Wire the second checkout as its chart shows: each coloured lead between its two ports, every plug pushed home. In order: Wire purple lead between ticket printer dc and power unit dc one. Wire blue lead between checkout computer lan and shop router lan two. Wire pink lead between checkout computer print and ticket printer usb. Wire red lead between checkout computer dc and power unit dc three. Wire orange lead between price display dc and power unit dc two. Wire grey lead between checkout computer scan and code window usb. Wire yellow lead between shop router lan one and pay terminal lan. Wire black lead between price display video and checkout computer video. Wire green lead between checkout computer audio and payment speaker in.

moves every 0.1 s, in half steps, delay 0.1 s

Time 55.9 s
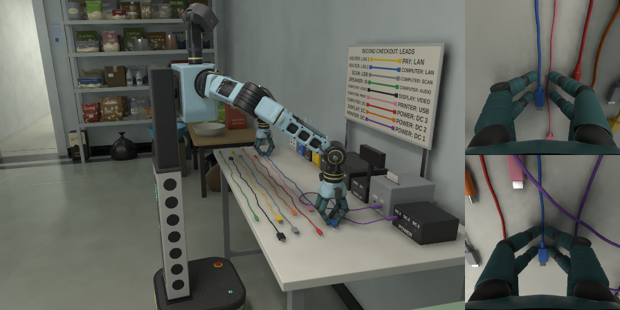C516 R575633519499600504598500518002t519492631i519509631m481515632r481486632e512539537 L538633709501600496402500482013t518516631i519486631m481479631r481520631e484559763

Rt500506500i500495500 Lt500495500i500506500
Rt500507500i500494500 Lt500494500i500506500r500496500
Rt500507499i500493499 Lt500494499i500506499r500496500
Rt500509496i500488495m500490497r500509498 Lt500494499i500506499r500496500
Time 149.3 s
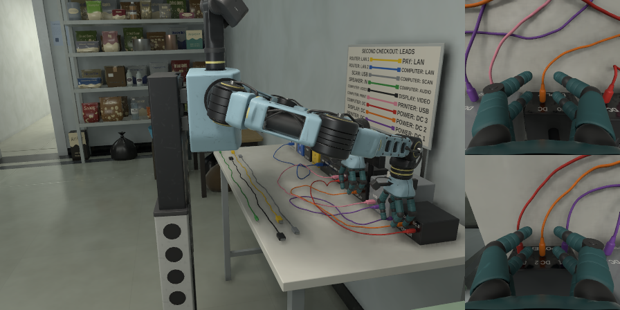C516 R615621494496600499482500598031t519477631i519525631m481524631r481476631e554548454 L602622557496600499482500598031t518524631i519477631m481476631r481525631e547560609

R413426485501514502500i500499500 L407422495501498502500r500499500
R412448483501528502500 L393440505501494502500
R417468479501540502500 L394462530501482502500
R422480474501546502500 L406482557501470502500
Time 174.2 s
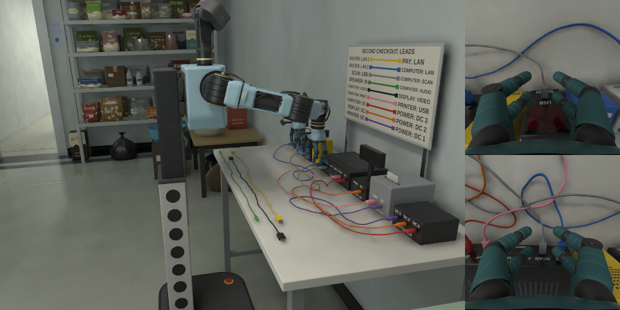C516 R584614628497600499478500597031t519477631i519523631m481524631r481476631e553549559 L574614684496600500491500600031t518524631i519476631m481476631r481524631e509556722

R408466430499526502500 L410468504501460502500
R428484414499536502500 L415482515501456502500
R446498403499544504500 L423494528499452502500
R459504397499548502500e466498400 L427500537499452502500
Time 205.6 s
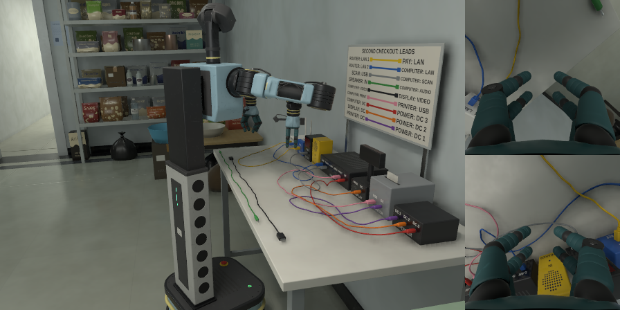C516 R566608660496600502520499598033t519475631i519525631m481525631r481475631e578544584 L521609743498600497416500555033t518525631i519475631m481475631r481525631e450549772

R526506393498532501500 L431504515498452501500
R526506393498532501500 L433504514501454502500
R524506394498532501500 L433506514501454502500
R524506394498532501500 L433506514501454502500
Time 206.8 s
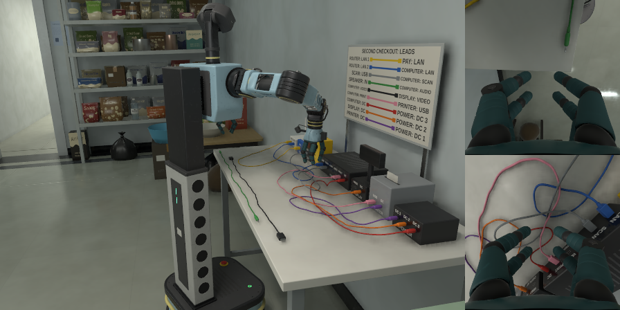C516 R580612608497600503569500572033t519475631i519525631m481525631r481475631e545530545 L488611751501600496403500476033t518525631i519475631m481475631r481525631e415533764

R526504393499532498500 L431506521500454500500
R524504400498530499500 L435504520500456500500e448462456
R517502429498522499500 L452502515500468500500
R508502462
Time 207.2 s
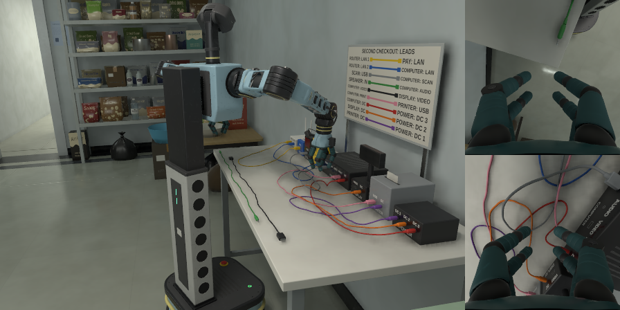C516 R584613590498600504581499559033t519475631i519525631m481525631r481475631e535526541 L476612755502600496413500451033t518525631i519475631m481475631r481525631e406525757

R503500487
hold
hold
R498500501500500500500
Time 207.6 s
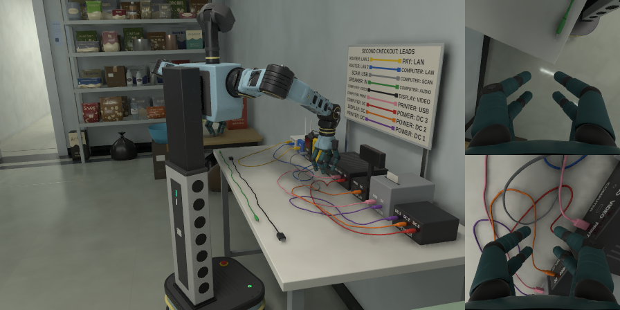C516 R585613585498600503584500555033t519475631i519525631m481525631r481475631e533525540 L473613756503600496417500445033t518525631i519475631m481475631r481525631e403524755

hold
hold
L498502501
R500498500
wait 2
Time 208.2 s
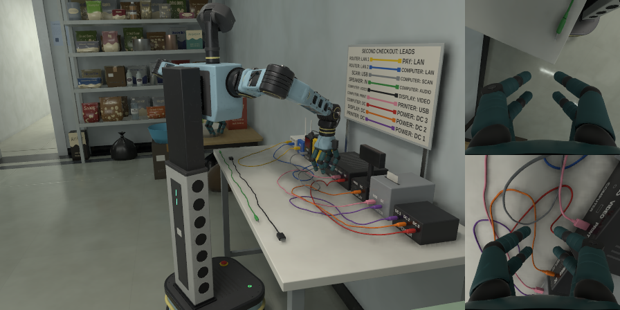C516 R585613586498600503584500555033t519475631i519525631m481525631r481475631e533525540 L473613756502600496416500445033t518525631i519475631m481475631r481525631e404524755

hold
B499499499
B495495492
B486487479
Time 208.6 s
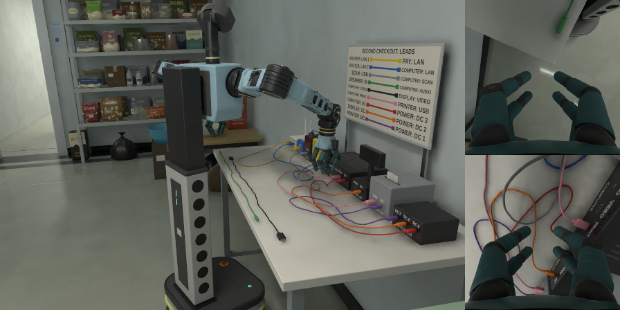C516 R585613585498600503584500555033t519475631i519525631m481525631r481475631e533525540 L474613756502600496416500445033t518525631i519475631m481475631r481525631e404524755

B475477463
B465469449
B458463439
B453459433
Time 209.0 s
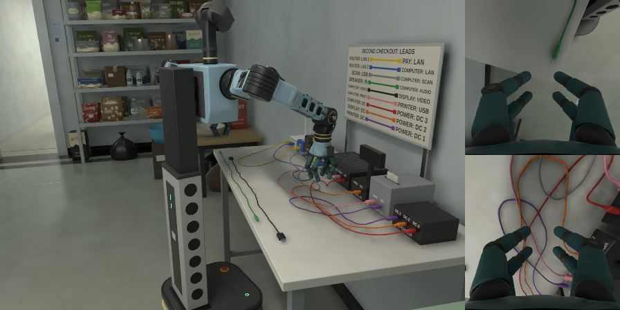C516 R573613558498600503590500545033t519475631i519525631m481525631r481475631e519525523 L482613740502600496411500455033t518525631i519475631m481475631r481525631e411524748

B452458431
B454460433
B459464440
B465470450
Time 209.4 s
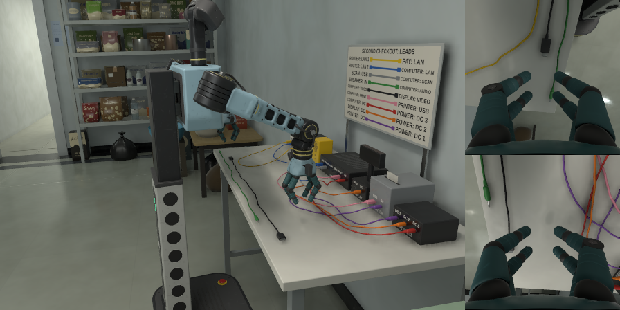C516 R546613513499600504596500526033t519475631i519525631m481525631r481475631e486525490 L492613710501600496404500474033t518525631i519475631m481475631r481525631e424524733

B474478463
B485487478
hold
hold
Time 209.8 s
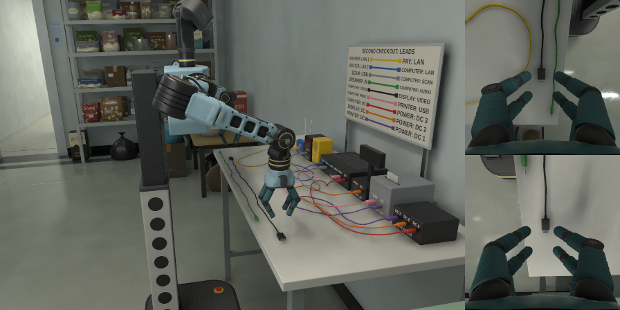C516 R529613494500600504599499517033t519475631i519525631m481525631r481475631e464525475 L494612695501600496401500483033t518525631i519475631m481475631r481525631e430524723

hold
hold
hold
hold
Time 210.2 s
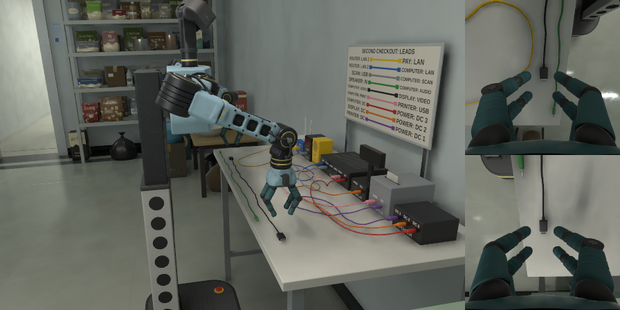C516 R531613496499600504598500517033t519475631i519525631m481525631r481475631e464525475 L495613697501600496402500483033t518525631i519475631m481475631r481525631e430524723

L498498499
hold
hold
R499534519 L500522494t500499500i500501500m500501500r500499500
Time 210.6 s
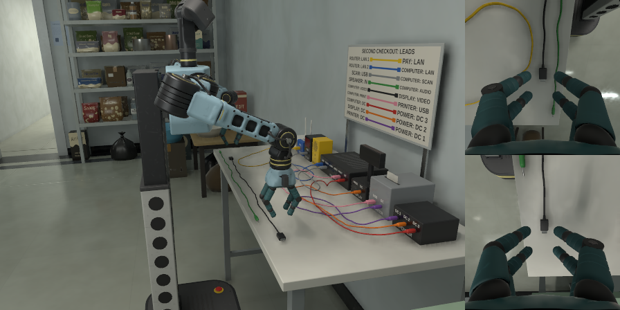C516 R530613496500600504598500517033t519475631i519525631m481525631r481475631e464525475 L495613696501600496402500483033t518525631i519475631m481475631r481525631e430524723

R499570534500498500500 L500542484
R499594540 L498560480
R501594533 L501564481
R500578521 L501562487
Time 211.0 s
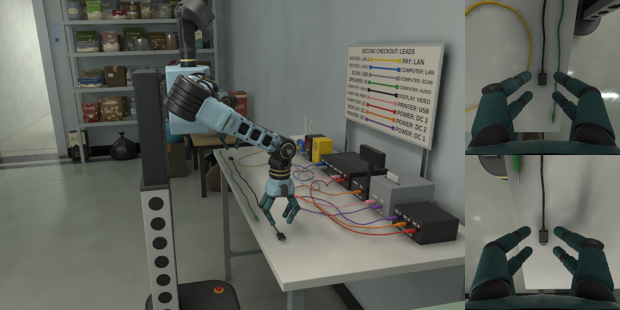C516 R531624500499600504598500518033t519475631i519525631m481525631r481475631e470527474 L495620694501600496402500482032t518524631i519476631m481476631r481524631e434526725

R499558511 L498558492
R497534503 L497550497
L496542499
L496534499
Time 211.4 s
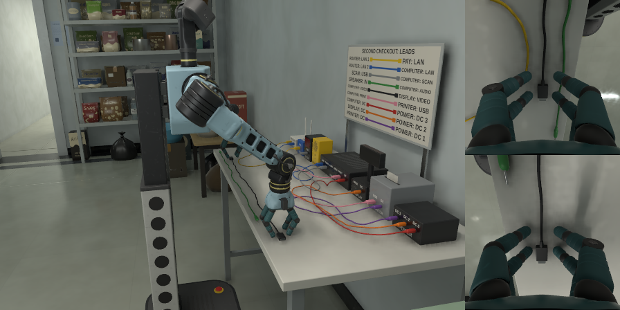C516 R531633502499600504598500518033t519475631i519525631m481525631r481475631e477530474 L495629693501600496402500483031t518524631i519476631m481476631r481524631e439531726

L498526499500500500500
L500516500
hold
hold
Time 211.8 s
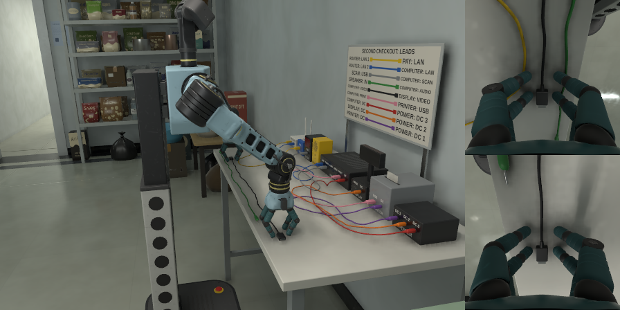C516 R531633502500600503598500518033t519475631i519525631m481525631r481475631e478530474 L495633693501600496402500483031t518524631i519476631m481476631r481524631e441533727

Lr500499500
Rm500499501
Rr500499501
Rt500505500i500496501m500495501r500504501 Lt500494500i500505500m500504500r500495500
Ri500496500m500495500r500504500
Rt500505500i500495500m500494500r500505500
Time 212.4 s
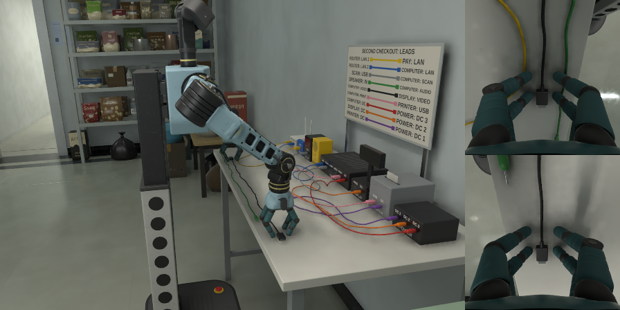C516 R531633502500600503598500518030t519477631i519523631m481525632r481476631e477530474 L495633693501600496402500483027t518521631i519478631m481477631r481523631e442533727

Rt500505500i500495500m500494500r500506500 Lt500494500i500505500m500504500r500496500
Rt500505500i500495500m500494500 Lt500494500i500505500m500504500r500496500
Rt500505500i500495500m500494500r500505500 Lt500494500m500504500r500496500
Rt500505500i500495500m500494500r500506500 Lt500494499i500505500m500504500r500496500
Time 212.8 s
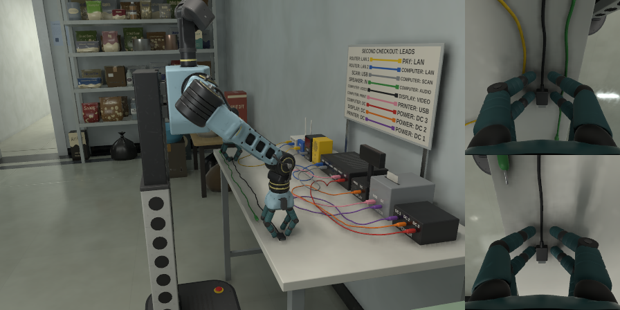C516 R531633502500600503598499518018t519483631i519518631m481520632r481481631e477530474 L495633693501600496402500483014t518514631i519483631m481480631r481520631e441533727

Rt500505500i500495500m500494500 Lt500494500i500505500m500504500r500496500
Rt500505500i500495500m500494500r500506500 Lt500495500i500505500m500504500r500496500
Rt500505500i500495500m500498499r500500499 Lt500495500i500505500m500499500r500501500
Rt500505500i500495500r500500499 Lt500495500i500505500
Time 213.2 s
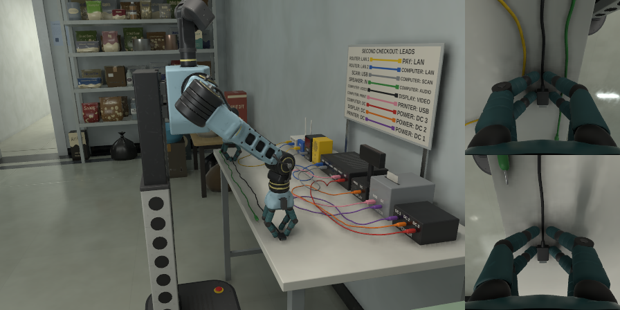C516 R531633502500600503598499518007t519489631i519512631m481518632r481483632e477530474 L495633693501600496402500483003t518508631i519489631m481483631r481518631e441533727

Rt500505500i500495500 Lt500495500i500505500
Rt500504500i500495500 Lt500494500i500505500
Rt500506500i500495500m500499500 Li500506500
Rt500506499i500494499 Li500507499
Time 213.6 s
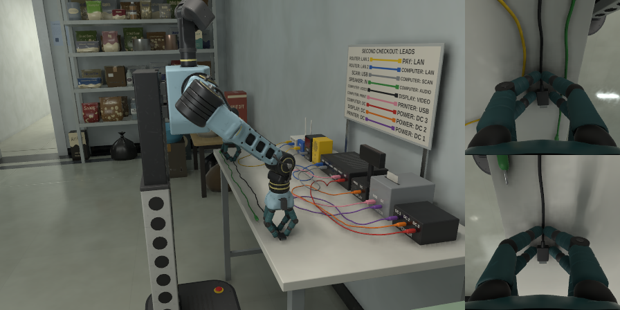C516 R531633502500600503598499518000t519493632i519509632m481518631r481483631e477530474 L495633693501600496402500483000t518505632i519490632m481482631r481519631e441533727

Rt500506499i500493499 Lt500496498i500504498
Rt500504498i500495498m500498499r500501500 Lt500484491i500522488m500518493r500482493
R500504500501500502500t500516492i500477488m500479492r500519492 Lt500473482i500537473m500534481r500465481
Rt500527482i500462472m500463478r500536479 Lt500466474i500546459m500543469r500457469
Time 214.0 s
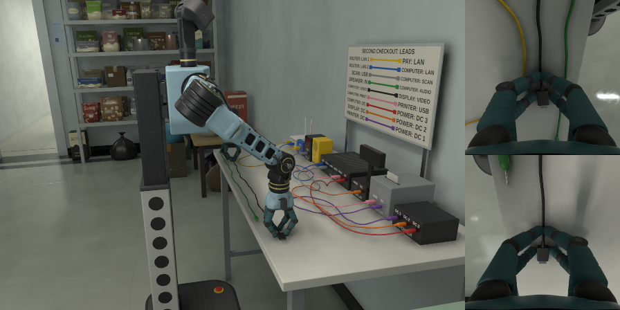C516 R531633502500600504598500518000t519494633i519509633m481518631r481483631e477530474 L495633693501600495402500483000t518503632i519491632m481484630r481517630e441533727

Rt500534474i500454459m500455467r500544467 Li500545460m500541470r500459470
Rt500533475r500543468 L498502499t500470476i500545461
Ri500457461m500457468 Lt500470477
hold
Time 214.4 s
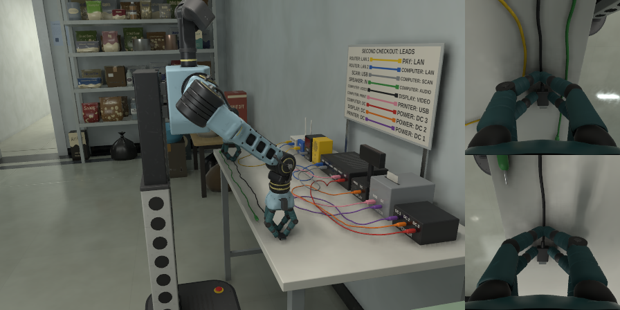C516 R531633502499600504598500518000t519497631i519507632m481516630r481485630e478530474 L495633693501600496402500483000t518501630i519492632m481485630r481516630e441533727

Lr500459471
Rt500530477
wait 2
R507482502 L506484500
R519460507 L517464501
R537428513 L534436503
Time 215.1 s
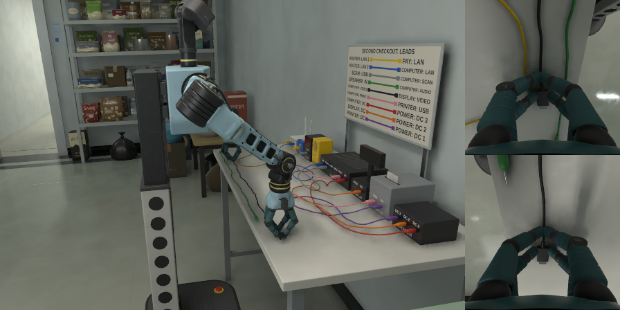C516 R531632502499600504598500518000t519497631i519507631m481516630r481485630e478530474 L495632693501600496402500483000t518500630i519492632m481485630r481515630e441533727

R550404515 L547416504
R559388519 L555400503
R564382522 L559392504
R567384531 L563390509
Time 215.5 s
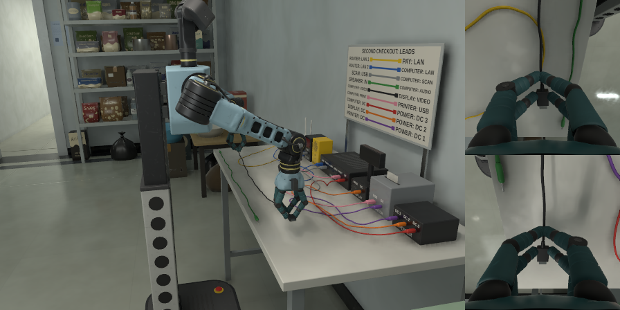C516 R540617505499600504598500518000t519497631i519507632m481516630r481486630e477529474 L503618693501600496402500483000t518500630i519492632m481485630r481515630e441531727

R564390544500498500500 L566392519500502500500
R559410571500496500500 L564404542500504500500
R550432598500494500500 L556420567500506500500
R540462622500494500500 L545448595500508500500
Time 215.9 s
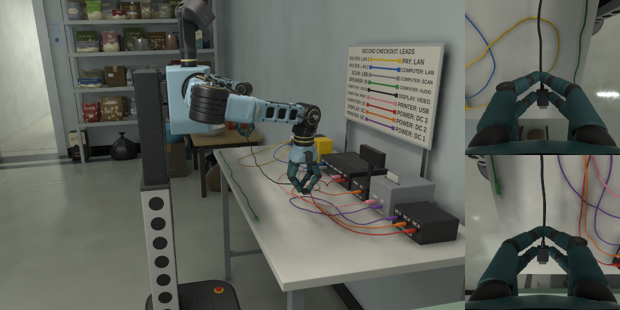C516 R550600513499600504598500520000t519498631i519507632m481516630r481486630e483531475 L514601698500600496401500484000t518500630i519492632m481485630r481515630e443532727

R529482633500492500500 L534472615500508500500
R522496639502492499500e604524539 L525492626500508500500
R520502640502492499500e605522550 L520500630500508500500
R520502640502492499500e606520560 L518502630502508499500
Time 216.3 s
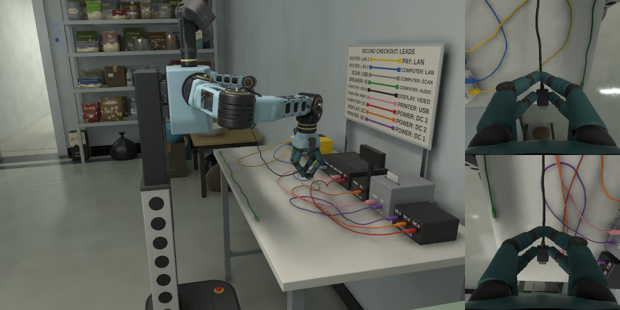C516 R556597535498600504597501524000t519498630i519507632m481516630r481486630e499535479 L520597716500600495401499488000t518500630i519492632m481485630r481515630e445532727

R520504638502492499500e605518570 L518504630502508499500
R520504638502492499500 L519504628504508499500
R520504638502492499500 L517504628504508499500
R520502638502492499500 L517504628504508499500
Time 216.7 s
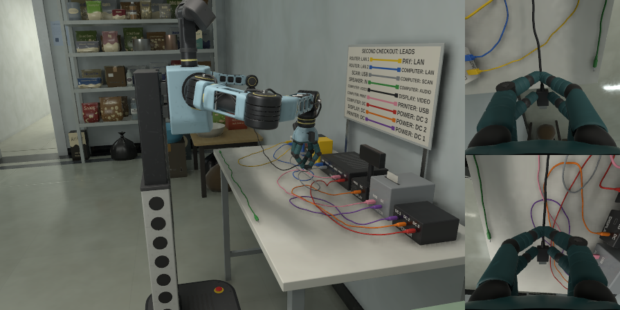C516 R560597558498600504596501528000t519498630i519507632m481516630r481486630e517539490 L524597738499600495400499493000t518500630i519492632m481485630r481515630e448533727

R520502638502492499500 L517504628501508498500
R518504638501492498500 L520504630502508499500e575520494
R518504632 L517504622504508499500e584518489
R511502592503496497500 L512500586
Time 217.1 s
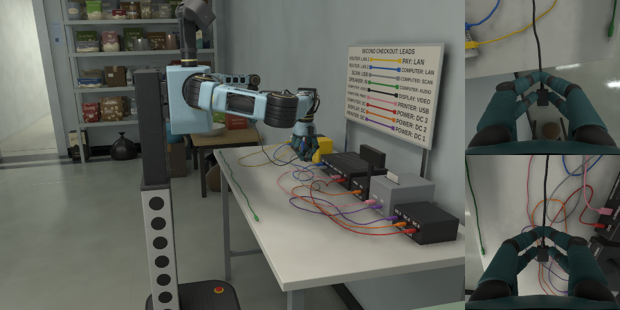C516 R563598582498600503595501532000t519498630i519507632m481516630r481486630e532542507 L527598759500600494400500498000t518500630i519492632m481485630r481515630e457537727

R507500548
hold
hold
L497496497
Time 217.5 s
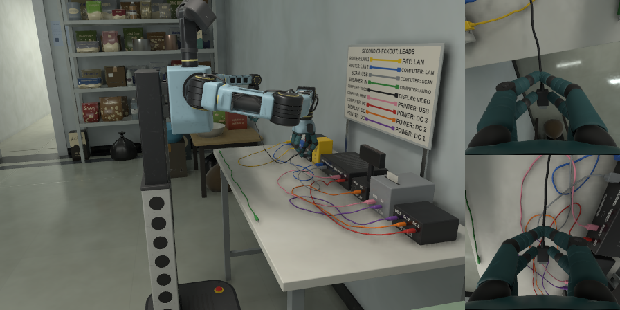C516 R565598591498600504594500533000t519498630i519507632m481516630r481486630e536543517 L528598768500600495400500500000t518500630i519492632m481485630r481515630e465538726

R498500499
hold
hold
B502497500
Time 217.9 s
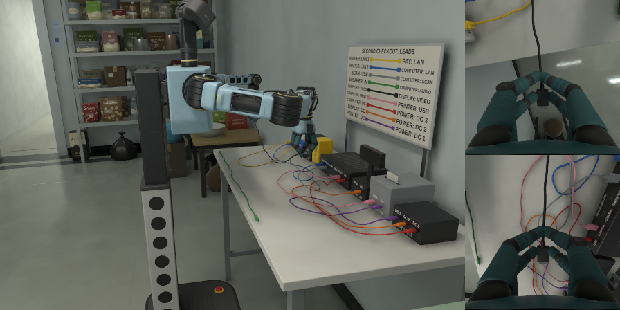C516 R565598591499600505594500534000t519498630i519507632m481516630r481486630e536543517 L529599768500600496400500500000t518500630i519492632m481485630r481515630e465539726

B508488501
B516474501
R506502490501500502500 B523462502
B527456502
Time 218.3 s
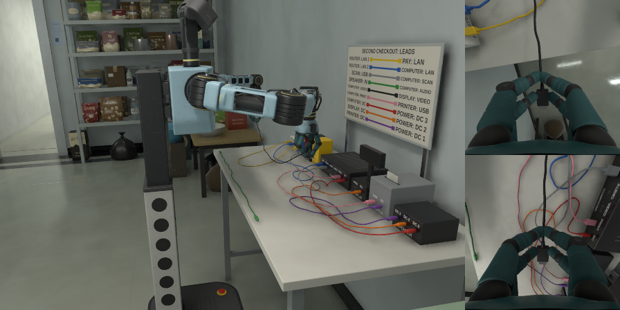C516 R569598586499600504594499534000t519498630i519507632m481516630r481486630e540543513 L533599763500600495400500499000t518500630i519492632m481485630r481515630e469538722

R504502491 B528456502
B524463502
B516475501
hold
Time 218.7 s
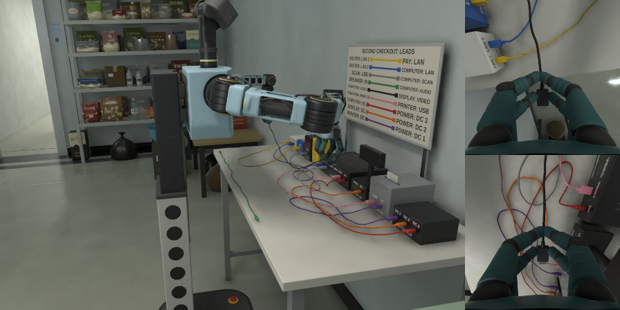C516 R585599570498600505594501534000t519498630i519507632m481516630r481486630e555543498 L547598747499600497400499499000t518500630i519492632m481485630r481515630e482539707

hold
hold
hold
hold
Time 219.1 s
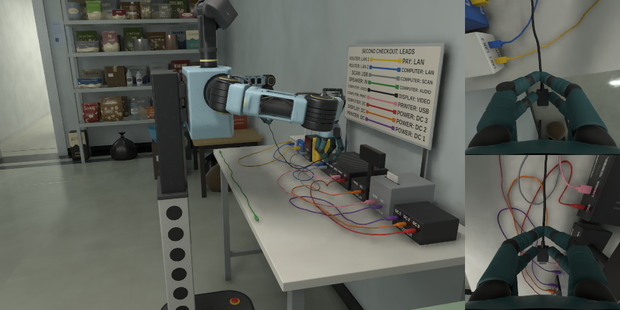C516 R584598571498600504594500534000t519498630i519507632m481516630r481486630e557543496 L546599748500600496400500499000t518500630i519492632m481485630r481515630e484538705

hold
hold
hold
hold
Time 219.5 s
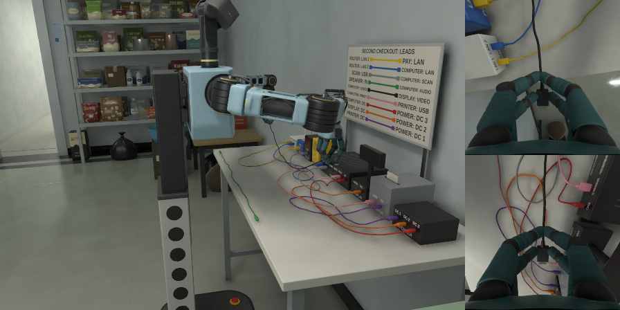C516 R585598570498600505594500534000t519498630i519507632m481516630r481486630e557543496 L547598747500600496400500499000t518500630i519492632m481485630r481515630e484538705

hold
hold
hold
hold
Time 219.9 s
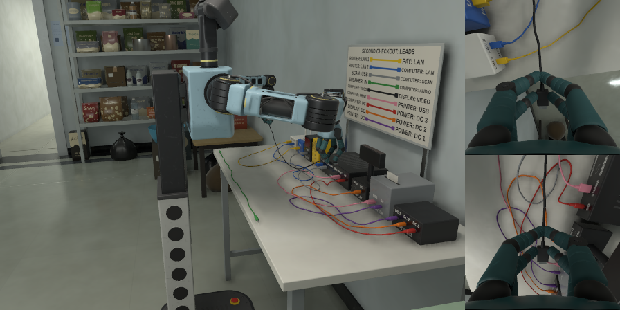C516 R585598570498600504594500534000t519498630i519507632m481516630r481486630e557543496 L547598747500600496400500499000t518500630i519492632m481485630r481515630e484538705

hold
hold
hold
hold
R499506496500488500500 L515514458
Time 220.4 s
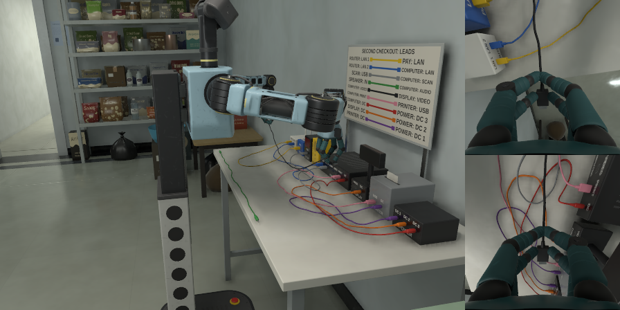C516 R584598570498600504594500534000t519498630i519507632m481516630r481486630e557543496 L547598747500600496400500499000t518500630i519492632m481485630r481515630e484538705

R499514496500476500500 L534530420
R499520496500468500500 L546542390
R501520496502464499500 L550544380
R501520496502464499500 L549542376499504498500
